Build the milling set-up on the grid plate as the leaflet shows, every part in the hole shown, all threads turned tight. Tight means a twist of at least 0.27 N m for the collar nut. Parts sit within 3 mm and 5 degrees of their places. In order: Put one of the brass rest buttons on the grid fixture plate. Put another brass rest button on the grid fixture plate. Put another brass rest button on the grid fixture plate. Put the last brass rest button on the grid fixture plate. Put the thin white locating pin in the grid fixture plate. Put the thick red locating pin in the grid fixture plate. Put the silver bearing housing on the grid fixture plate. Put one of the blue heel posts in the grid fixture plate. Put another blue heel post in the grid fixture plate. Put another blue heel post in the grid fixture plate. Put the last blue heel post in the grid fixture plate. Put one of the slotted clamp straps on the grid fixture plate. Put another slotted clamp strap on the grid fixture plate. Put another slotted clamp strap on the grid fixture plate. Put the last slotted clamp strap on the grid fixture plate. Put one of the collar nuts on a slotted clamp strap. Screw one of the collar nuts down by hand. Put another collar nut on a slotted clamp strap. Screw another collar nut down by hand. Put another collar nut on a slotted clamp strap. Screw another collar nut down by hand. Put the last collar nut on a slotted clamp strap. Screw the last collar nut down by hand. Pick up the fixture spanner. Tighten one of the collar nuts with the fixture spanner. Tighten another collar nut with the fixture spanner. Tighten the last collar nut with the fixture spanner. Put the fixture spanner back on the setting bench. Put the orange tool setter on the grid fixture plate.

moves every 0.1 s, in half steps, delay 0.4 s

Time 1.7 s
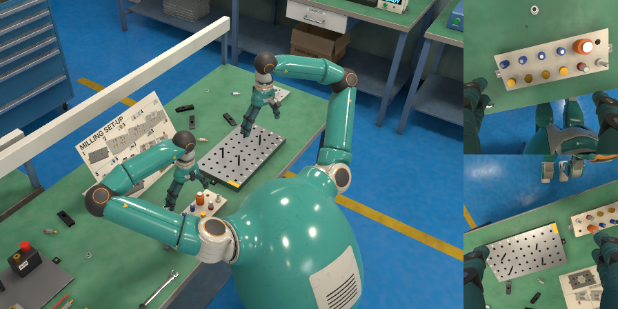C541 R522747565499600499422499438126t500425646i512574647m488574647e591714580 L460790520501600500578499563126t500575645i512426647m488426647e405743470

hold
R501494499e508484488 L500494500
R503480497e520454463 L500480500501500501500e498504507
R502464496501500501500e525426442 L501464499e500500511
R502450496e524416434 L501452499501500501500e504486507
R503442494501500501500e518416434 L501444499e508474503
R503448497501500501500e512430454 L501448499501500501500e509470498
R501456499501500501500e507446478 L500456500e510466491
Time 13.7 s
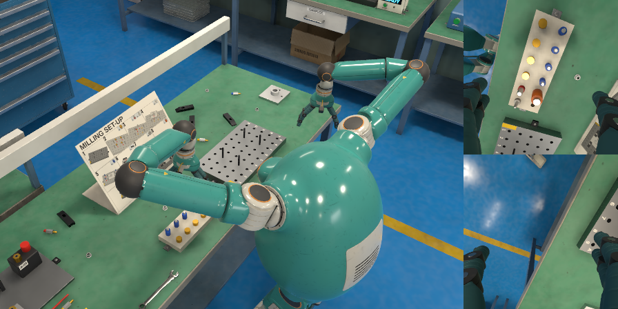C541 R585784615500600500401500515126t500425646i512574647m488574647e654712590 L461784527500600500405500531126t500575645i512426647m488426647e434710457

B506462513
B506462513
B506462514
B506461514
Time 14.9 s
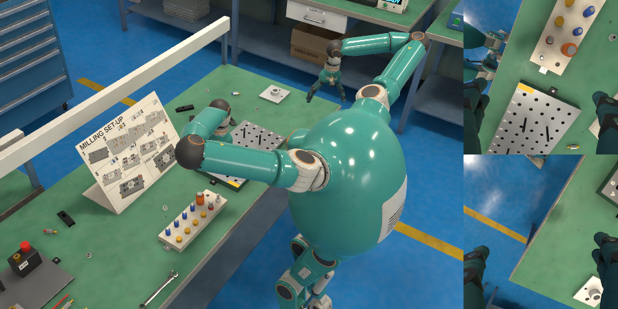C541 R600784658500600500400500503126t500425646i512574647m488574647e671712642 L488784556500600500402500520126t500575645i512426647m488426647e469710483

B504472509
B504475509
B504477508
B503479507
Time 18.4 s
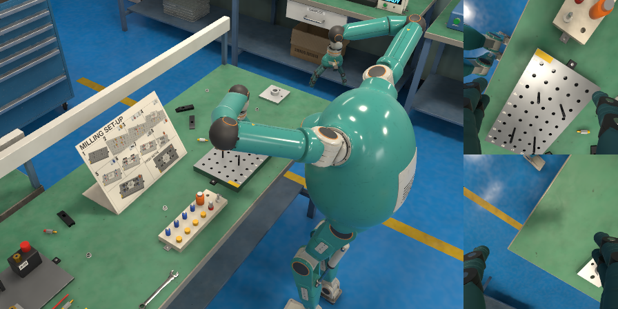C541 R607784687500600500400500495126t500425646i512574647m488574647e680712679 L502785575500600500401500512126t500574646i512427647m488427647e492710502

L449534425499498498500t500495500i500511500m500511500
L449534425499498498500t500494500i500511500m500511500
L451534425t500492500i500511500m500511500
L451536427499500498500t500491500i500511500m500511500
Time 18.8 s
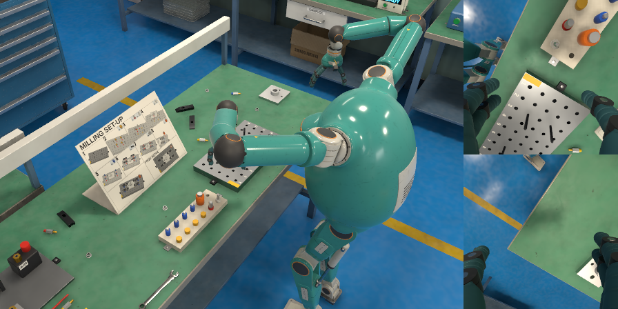C541 R607784687500600500400500495126t500425646i512574647m488574647e680712679 L492792560501600500401501511100t500560646i512443647m488443647e495714488

L454544430499498498500t500491500i500512500m500512500
L459552439499498498500t500491500i500512500m500512500
L473554458t500492500i500512500m500512500e499506498
L486548479t500492500i500506500m500506500
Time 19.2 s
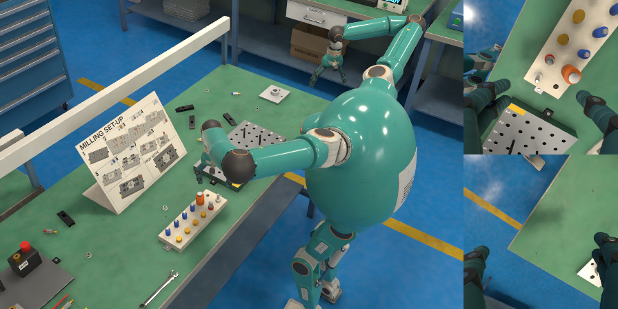C541 R607784687500600500400500495126t500425646i512574647m488574647e680712679 L481799544503600500401503510079t500553646i512456647m488456647e501717476

L494526493t500489500i500506500m500506500
L499510498t500488500
Li500501500m500501500
Lt500494498i500507498m500507498
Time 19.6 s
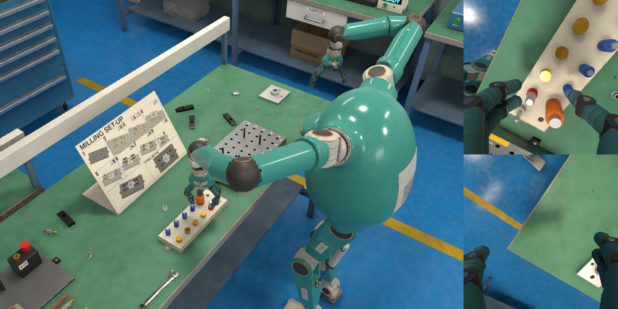C541 R607784687500600500400500495126t500425646i512574647m488574647e680712679 L472810530505600499401505509055t500542646i512470647m488470647e504719472

L500502500t500495500i500501500m500501500
L498516499500502500500t500494498i500504499m500504499
L496532499t500498500i500498500m500498500
L498538499500502500500i500499500m500499500
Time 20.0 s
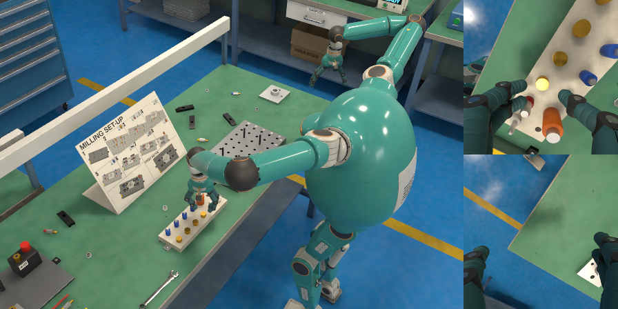C541 R607784687500600500400500495126t500425646i512574647m488574647e680712679 L472814530505600499401505509037t500529646i512475647m488475647e503720473

L499534498
L498518501
hold
L500500500
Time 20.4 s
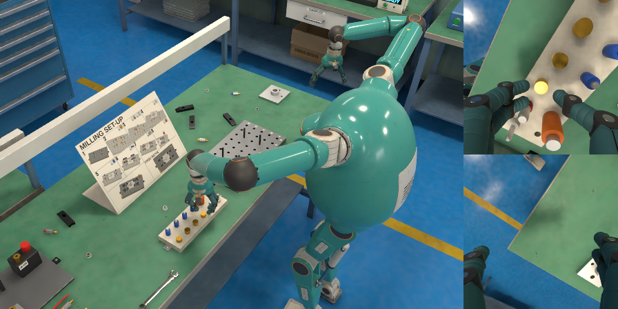C541 R607784687500600500400500495126t500425646i512574647m488574647e680712679 L471818530505600499401505510028t500524645i512478646m488478646e502721474

Lt500497500i500503500m500503500
Lt500496500i500504500m500504500
Li500504500m500504500
Lt500496500i500504500m500504500
Lt500496500i500504500m500504500
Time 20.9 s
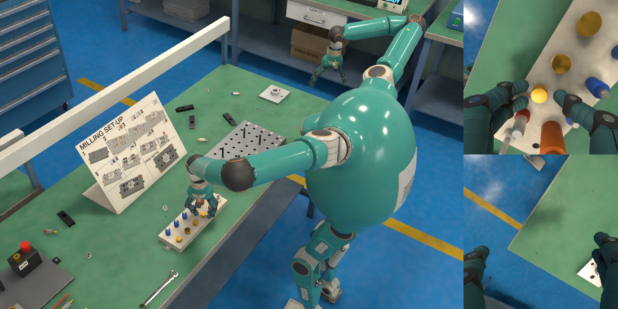C541 R607784687500600500400500495126t500425646i512574647m488574647e680712679 L471822529505600499401505511030t500524645i512477646m488477646e500723475

Lt500496500i500504500m500504500
Lt500496500i500504500m500504500
Lt500496500i500504500m500504500
Lt500501500i500501500m500504500
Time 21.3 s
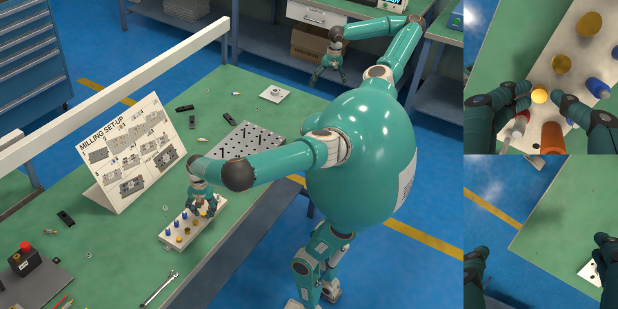C541 R607784687500600500400500495126t500425646i512574647m488574647e680712679 L471822529505600499401505511022t500520645i512481646m488481646e500723475

Lt500499500m500501500
Lt500494498i500504499m500503499
Lt500489496i500507497m500506497
Lt500491496
Lt500491497i500508498m500506498
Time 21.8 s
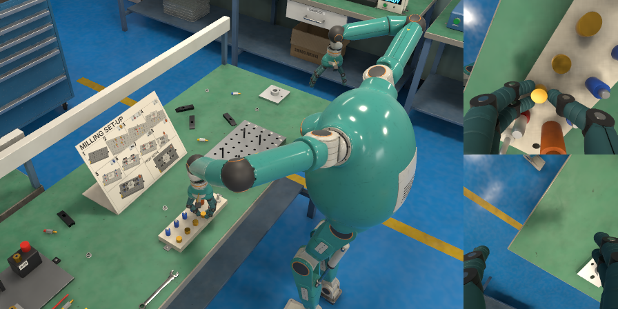C541 R607784687500600500400500495126t500425646i512574647m488574647e680712679 L471822529505600499401505511014t500517646i512485647m488486647e500723475

hold
Li500508498m500506498
Li500508497m500507498
L500498500t500491496
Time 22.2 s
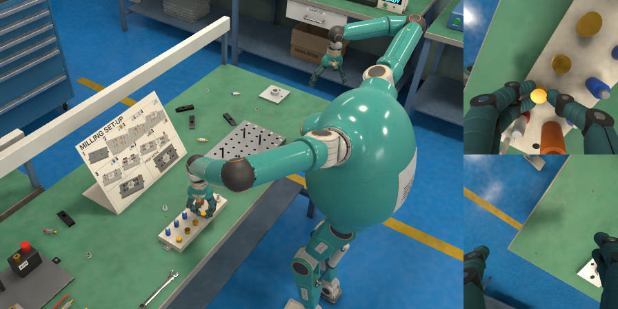C541 R607784687500600500400500495126t500425646i512574647m488574647e680712679 L471822529505600499401505511011t500515645i512486646m488487646e500723475

L500490500t500490496
L501480502i500508497m500507497
L501476502i500509497
L500474500
L500458500i500509496
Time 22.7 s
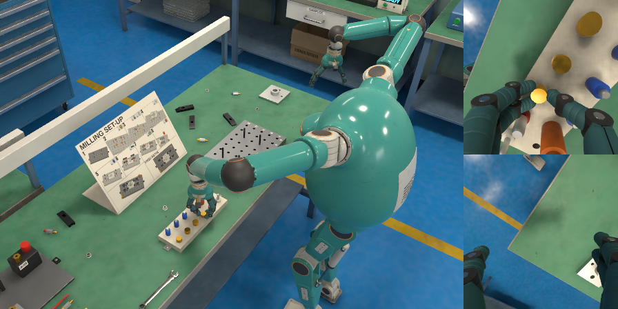C541 R607784687500600500400500495126t500425646i512574647m488574647e680712679 L471822529505600499401505511011t500515645i512486647m488487646e500723475

L502442501t500489495
L512430519
L523428541m500508497
L534450567i500510497
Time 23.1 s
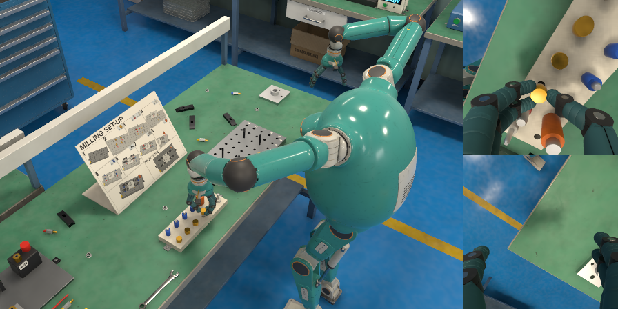C541 R607784687500600500400500495126t500425646i512574647m488574647e680712679 L471817530505600499401505511011t500515645i512486647m488487646e502721474

L544476585t500489495i500510496e469494544
L548492592e462494561
L548498592
L548500592
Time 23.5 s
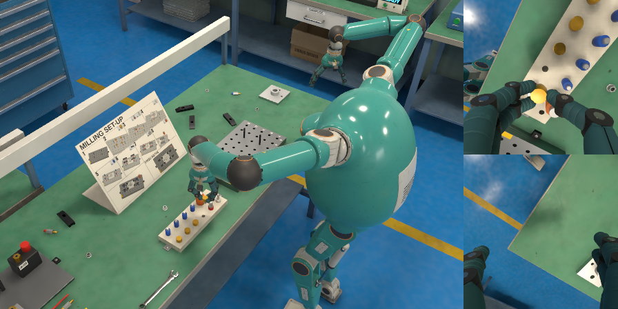C541 R607784687500600500400500495126t500425646i512574647m488574647e680712679 L474802534504600500401504511011t500514645i512486646m488487646e504717472

L548500592
L548500592500498500500
L548500592e473500591
L548500592e480498594
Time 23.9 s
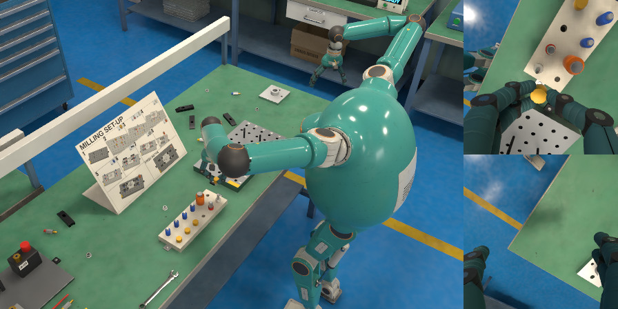C541 R607784687500600500400500495126t500425646i512574647m488574647e680712679 L484799554505600499401505511011t500514645i512486646m488487646e496716485

L548500592e485502596
L547502595e491504597
L547512590e497510597
L543530581
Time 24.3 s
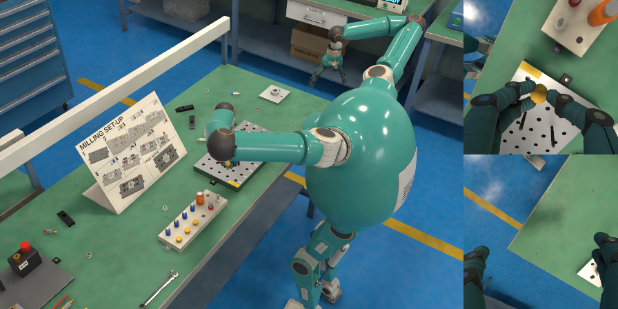C541 R607784687500600500400500495126t500425646i512574647m488574647e680712679 L495799574505600499401505510011t500514645i512486646m488487646e489717504

L535554569
L521564542502498499500
L509560516
L503536503
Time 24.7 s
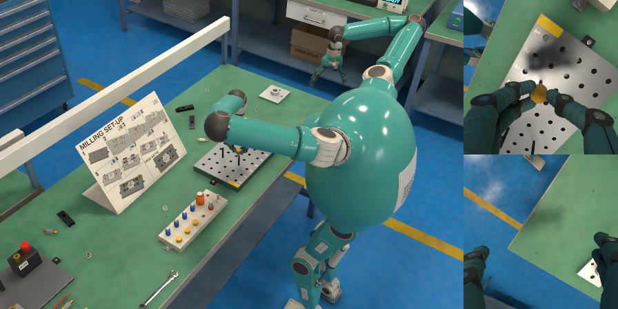C541 R607784687500600500400500495126t500425646i512574647m488574647e680712679 L506801595505600499401505510011t500514645i512486646m488487646e487718526

hold
L500500500
hold
hold
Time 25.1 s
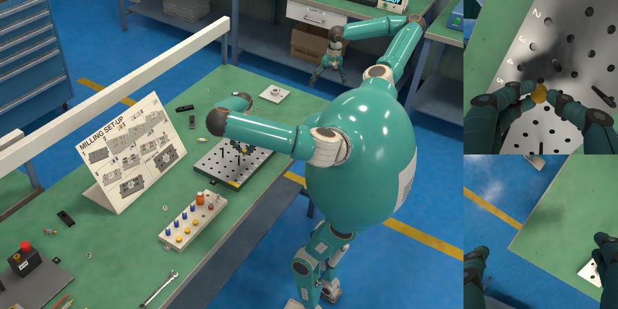C541 R607784687500600500400500495126t500425646i512574647m488574647e680712679 L511813605505600499401505509011t500514645i512486646m488487646e487727539

hold
L499500498
L499504498
L499506498
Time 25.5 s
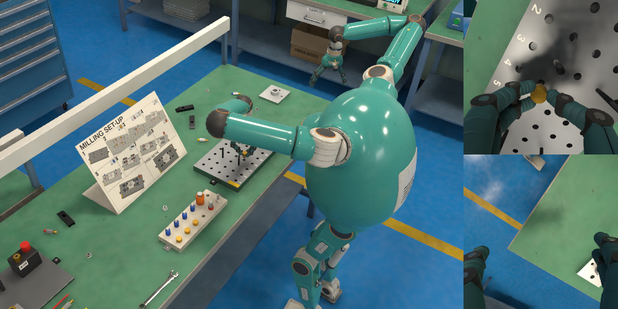C541 R607784687500600500400500495126t500425646i512574647m488574647e680712679 L511815605505600500401505509011t500514645i512486646m488487646e487727539

L499508498
L499506498
L500506500
L500506500
L500504500
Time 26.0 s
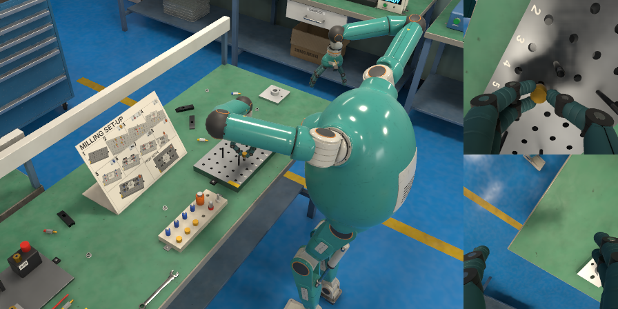C541 R607784687500600500400500495126t500425646i512574647m488574647e680712679 L511816605505600500401505509011t500514645i512486646m488487646e487728539

L500504500
L500506500
L500506500
L500508500
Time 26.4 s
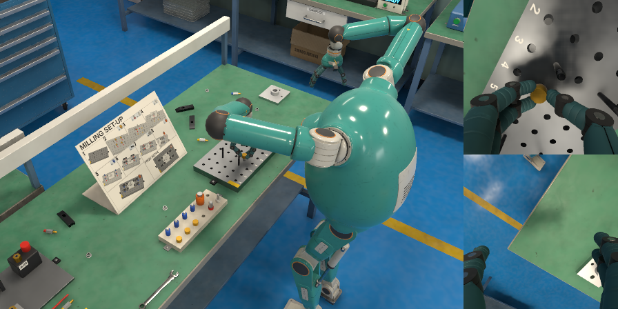C541 R607784687500600500400500495126t500425646i512574647m488574647e680712679 L511817604505600500401505509011t500514645i512486646m488487646e487729539

L500508500
L500508500
L500508500
L500506500
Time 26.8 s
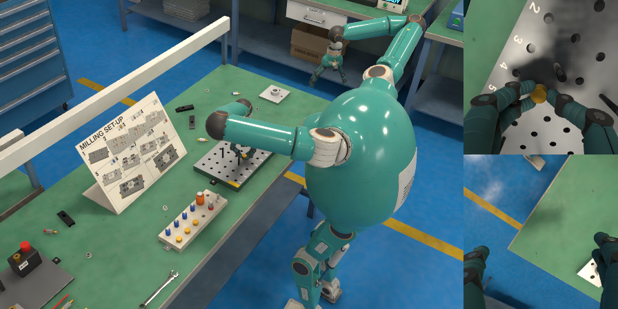C541 R607784687500600500400500495126t500425646i512574647m488574647e680712679 L511818604505600500401505509011t500514645i512486646m488487646e487730539

hold
L500502500
L500504500
hold
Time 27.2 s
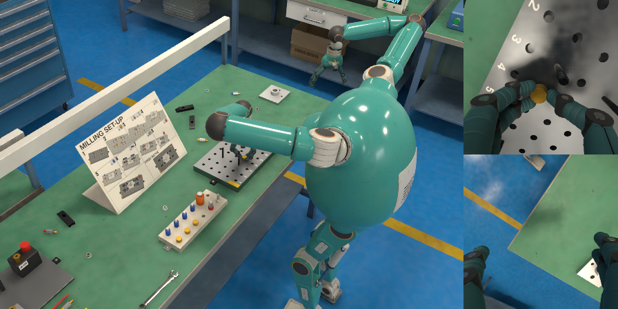C541 R607784687500600500400500495126t500425646i512574647m488574647e680712679 L511820605505600500401505509011t500514645i512486646m488487646e487731539

L500504500
hold
L500500500
hold
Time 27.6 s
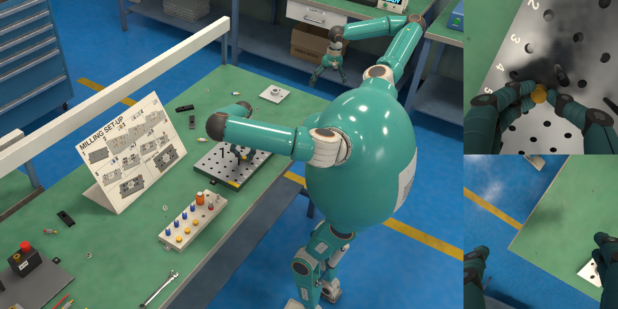C541 R607784687500600500400500495126t500425646i512574647m488574647e680712679 L511821605505600500401505509010t500514645i512486646m488487646e487731539

hold
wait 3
Lt500491497i500509497
Lt500496499i500504499m500503499
Lt500501500i500499500m500499500
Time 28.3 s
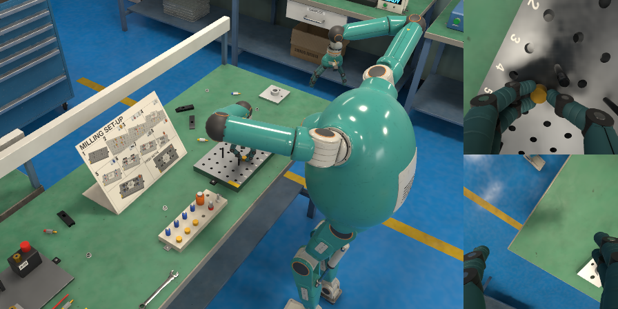C541 R607784687500600500400500495126t500425646i512574647m488574647e680712679 L511821605505600500401505509010t500514645i512486646m488487646e487731540

Lt500502500i500498500m500498500
Lt500503500i500497500m500497500
Lt500504500i500496500m500496500
Lt500508500i500492500m500491500
Lt500509500i500494500
Lt500509500m500495500
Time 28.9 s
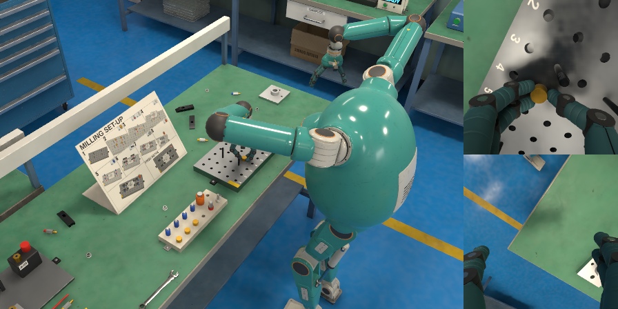C541 R607784687500600500400500495126t500425646i512574647m488574647e680712679 L511821605505600500401505509014t500516645i512484646m488485646e487731539

Lt500507501
Lt500505501
hold
hold
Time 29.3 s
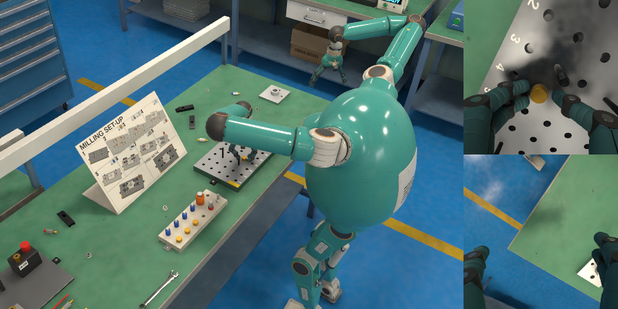C541 R607784687500600500400500495126t500425646i512574647m488574647e680712679 L511821605505600500401505509029t500524645i512477646m488478646e487731540

L500474500t500502501
L499444496t500501501
L491426484t500497500
L481428464t500496500
L467450439
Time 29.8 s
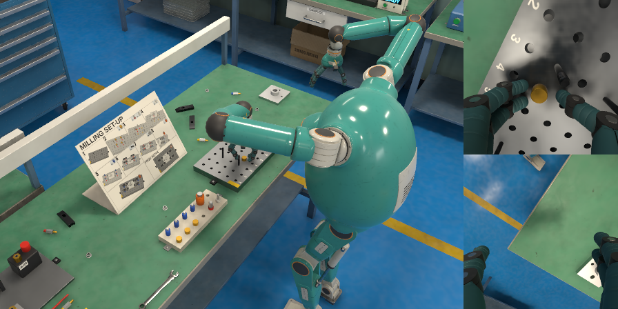C541 R607784687500600500400500495126t500425646i512574647m488574647e680712679 L511820604505600499401505509034t500528645i512477647m488477646e487731540

L458476421t500498500
L453494412
L451500410e508488408
L451500410
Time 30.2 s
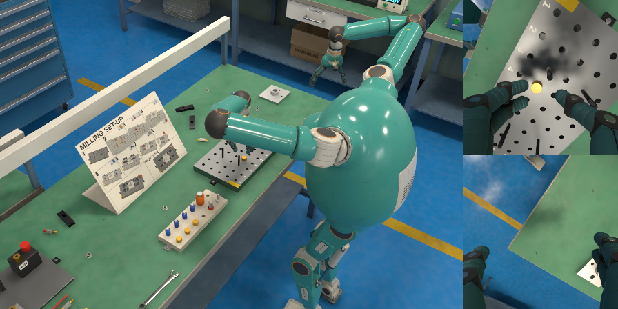C541 R607784687500600500400500495126t500425646i512574647m488574647e680712679 L508805599505600500401505509032t500526646i512477647m488477646e487723532

L453500410
L453502410
L453500410
L453500410
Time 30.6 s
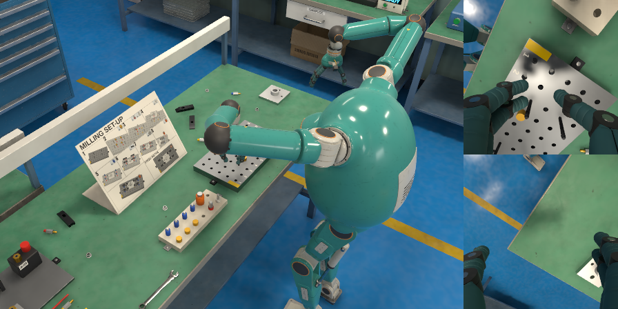C541 R607784687500600500400500495126t500425646i512574647m488574647e680712679 L497803579505600500401505509031t500525646i512477647m488477646e487720512

L451500412
L451500412
L453500412
L453502410
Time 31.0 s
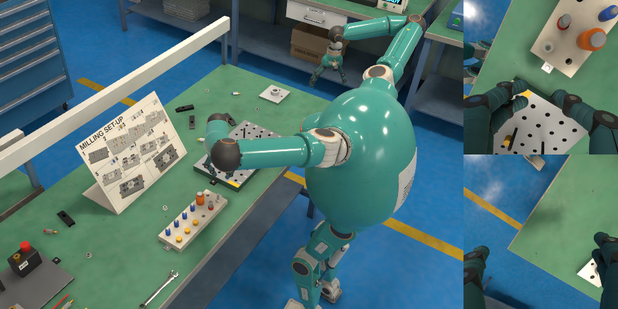C541 R607784687500600500400500495126t500425646i512574647m488574647e680712679 L486803559505600500401505509031t500525646i512477647m488477646e493719492

L451504412
L452518416
L458532423
L472546448
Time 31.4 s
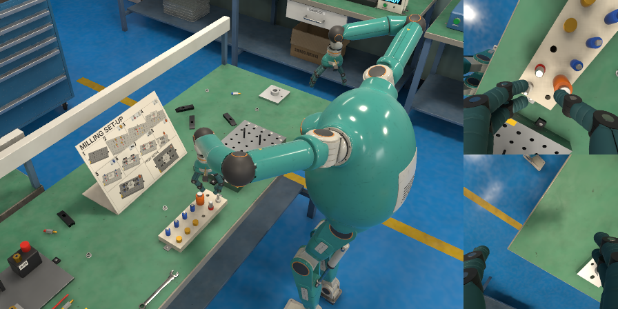C541 R607784687500600500400500495126t500425646i512574647m488574647e680712679 L476803539505600500401505509031t500525646i512477647m488477646e501718477

L484550475e492506507
L493532492
L498508499
hold
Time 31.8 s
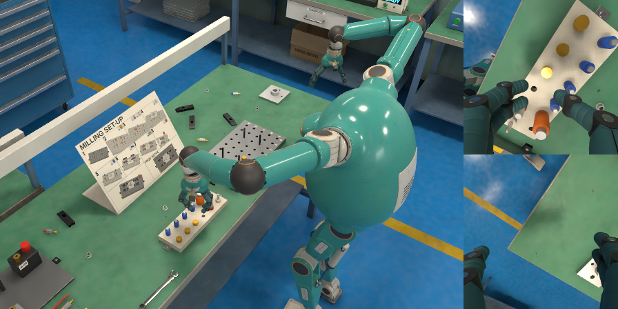C541 R607784687500600500400500495126t500425646i512574647m488574647e680712679 L466809521505600500401505509031t500525646i512477647m488477646e506719469

L502500499
L500504500
L499518502500502500500
L499530504500504500500
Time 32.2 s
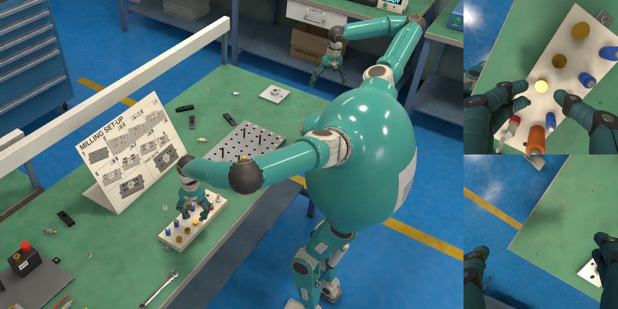C541 R607784687500600500400500495126t500425646i512574647m488574647e680712679 L465814519505600499401505509031t500525646i512477646m488477646e505720470

L501534502
L500532500
L500520500
hold
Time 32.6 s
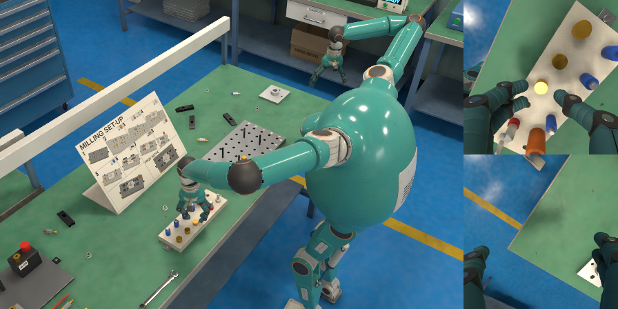C541 R607784687500600500400500495126t500425646i512574647m488574647e680712679 L465817520505600499401505510031t500525646i512477647m488477646e505720471

hold
Lt500496500i500504500m500504500
Lt500495500i500505500
Lt500495500m500504500
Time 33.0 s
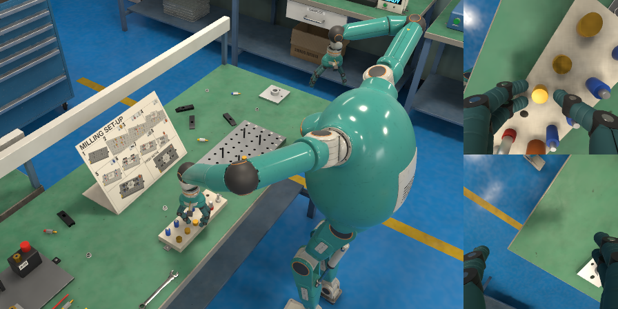C541 R607784687500600500400500495126t500425646i512574647m488574647e680712679 L465822520504600499401504511030t500524646i512477647m488477646e503722472

Lt500495500i500505500m500504500
Lt500495500i500505500m500504500
Lt500495500i500505500m500504500
Lt500495500i500505500m500504500
Lt500501500i500500499m500504500
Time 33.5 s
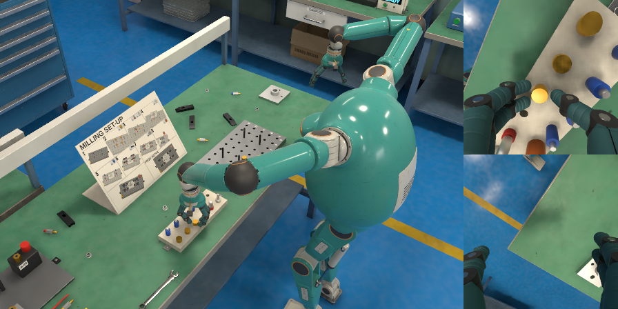C541 R607784687500600500400500495126t500425646i512574647m488574647e680712679 L464822520504600499401504511022t500520645i512481647m488480646e503722472

Li500500499m500504500
Lt500498499i500502499m500500499
Lt500492498i500506499m500502499
Lt500487496i500509498m500506498
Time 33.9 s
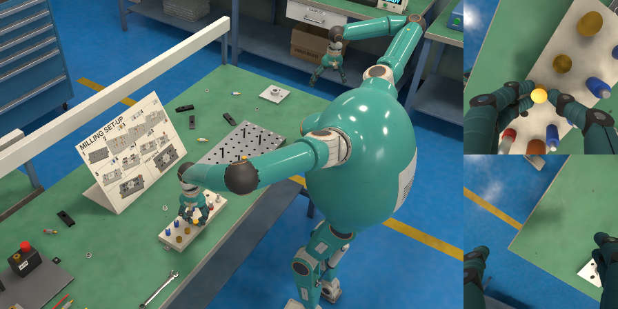C541 R607784687500600500400500495126t500425646i512574647m488574647e680712679 L465822520504600499401504511014t500516646i512485647m488485646e503722472

Lt500486495i500511497m500509497
Li500511496
Li500511496
hold
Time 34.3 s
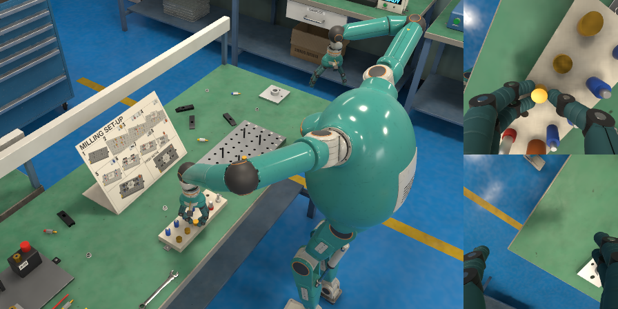C541 R607784687500600500400500495126t500425646i512574647m488574647e680712679 L465822520504600499401505511013t500516645i512485646m488486646e503722472

hold
L500490500
L500480500
L500474500
L500470500
L500456500
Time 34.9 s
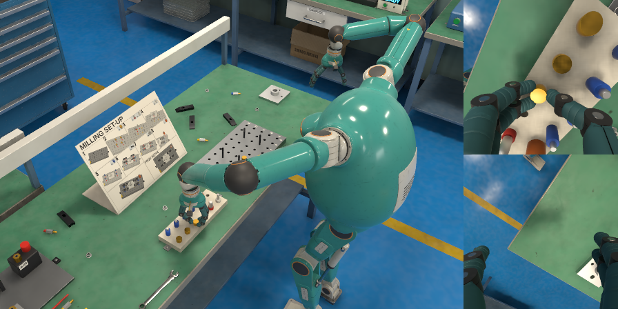C541 R607784687500600500400500495126t500425646i512574647m488574647e680712679 L465822520505600499401505511011t500514645i512486647m488487646e503722472

L501438504
L508428527
L518432553
L525456578
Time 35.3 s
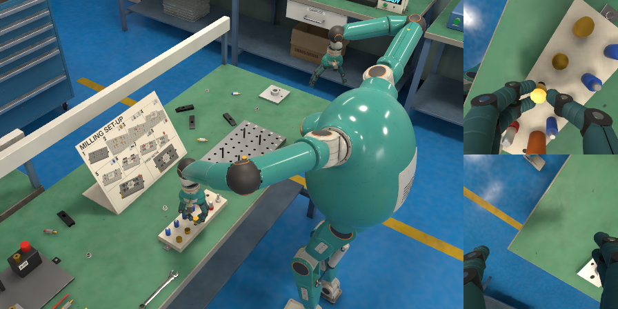C541 R607784687500600500400500495126t500425646i512574647m488574647e680712679 L465817520504600499401504511011t500514645i512486647m488487646e504721471

L530480595e464496548
L530494602e459498558
L531498604e459500564
L532500603
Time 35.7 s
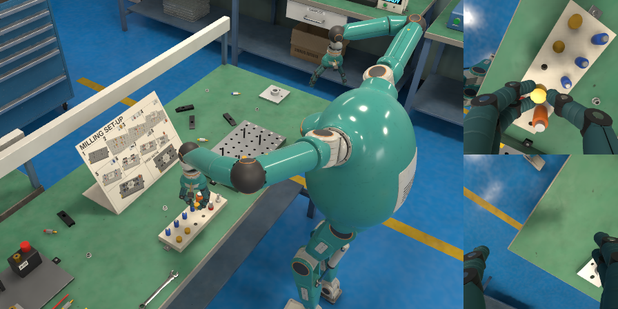C541 R607784687500600500400500495126t500425646i512574647m488574647e680712679 L466802526504600500401504511011t500514645i512486647m488487646e506717470

L532498603
L532502601
L532500601
L532500601e477502590
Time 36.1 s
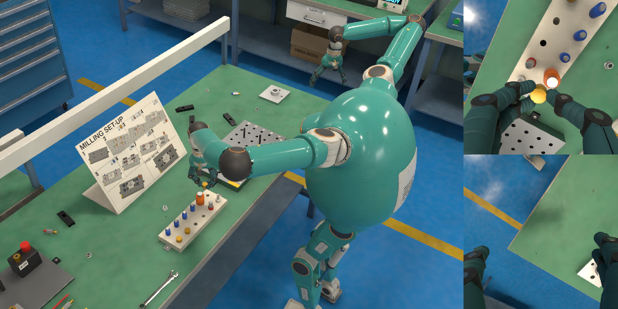C541 R607784687500600500400500495126t500425646i512574647m488574647e680712680 L473800548505600499401505511011t500514645i512486647m488487646e497717482

L532500603500498500500e482500595
L532498603e487504596
L532500603e493508596
L532502601e499510596
